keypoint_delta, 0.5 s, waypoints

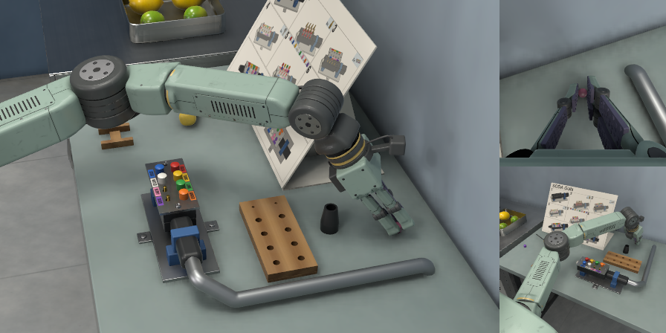R 243 877 1043, 57 82 -5, -10 0 -100, 14. Camera 905, 0 60 80, 100 0 0

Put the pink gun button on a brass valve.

R477450503498500483500500510
